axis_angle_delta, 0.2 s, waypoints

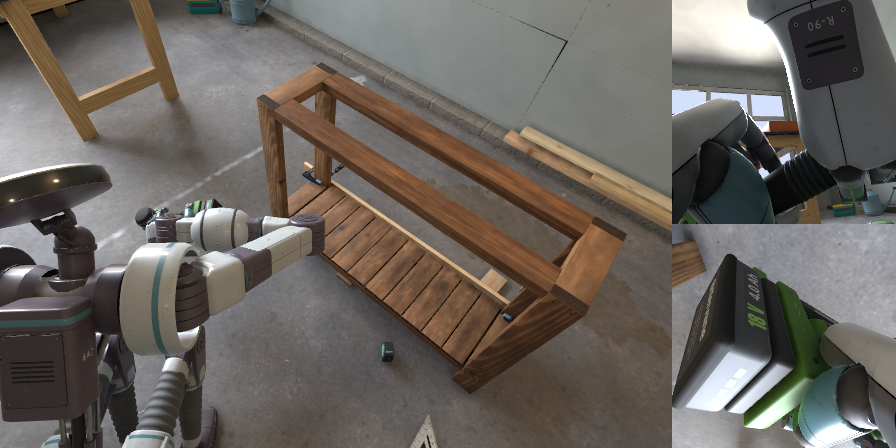R 748 -43 429, 99 8 -7, -7 4 -100, 0, tips 20 69 147, 30 78 154, 7 78 154. L 712 40 379, 91 -9 -41, -41 -34 -85, 37, tips 21 -18 153, 22 -96 154, 9 -55 90. Base. Camera -199 -483 1585, 59 -8 -80, -5 -100 6

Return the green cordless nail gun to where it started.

right position: 0.0 0.1 0.6; rotation: 0.84 0.54 -0.01 2.7; thumb: 0.4 1.2 -0.6; index: -0.1 -1.7 -0.5; middle: -0.1 -1.0 -0.3
left position: -5.4 0.7 2.5; rotation: 0.99 -0.11 -0.02 0.9; gripper: 3.5; thumb: 0.1 -0.2 0.0; index: 0.0 0.0 0.0; middle: 0.0 0.0 0.2
base: 0.0 0.0 0.0
